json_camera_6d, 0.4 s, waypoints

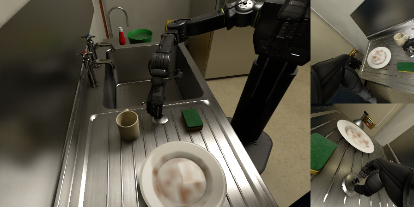R 18 37 774, 2 72 69, -20 68 -71, 28, tips 12 19 104, 18 60 105, 3 59 105, -11 55 103, -24 57 92. L 313 -160 497, 3 72 69, 59 -57 57, 81, tips 13 10 103, 18 -89 104, 3 -90 105, -11 -90 102, -24 -88 86. Camera 882, -3 -72 -69
{"right": {"position": [0.018, 0.037, 0.774], "rotation": [0.981, 0.121, -0.155, -0.195, 0.680, -0.706], "gripper": 0.028, "thumb": [0.012, 0.019, 0.104], "index": [0.018, 0.060, 0.105], "middle": [0.003, 0.059, 0.105], "ring": [-0.011, 0.055, 0.103], "little": [-0.024, 0.057, 0.092]}, "left": {"position": [0.313, -0.160, 0.497], "rotation": [-0.809, -0.389, 0.440, 0.587, -0.574, 0.571], "gripper": 0.081, "thumb": [0.013, 0.010, 0.103], "index": [0.018, -0.089, 0.104], "middle": [0.003, -0.090, 0.105], "ring": [-0.011, -0.090, 0.102], "little": [-0.024, -0.088, 0.086]}}

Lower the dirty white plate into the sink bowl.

{"right": {"position": [0.037, 0.037, 0.729], "rotation": [0.980, 0.059, 0.190, 0.096, 0.694, -0.713], "gripper": 0.031, "thumb": [0.013, 0.018, 0.104], "index": [0.018, 0.061, 0.105], "middle": [0.003, 0.061, 0.105], "ring": [-0.011, 0.061, 0.103], "little": [-0.023, 0.063, 0.092]}, "left": {"position": [0.313, -0.160, 0.497], "rotation": [-0.809, -0.390, 0.439, 0.587, -0.573, 0.572], "gripper": 0.081, "thumb": [0.013, 0.010, 0.103], "index": [0.018, -0.089, 0.104], "middle": [0.003, -0.090, 0.105], "ring": [-0.011, -0.090, 0.102], "little": [-0.024, -0.088, 0.086]}}
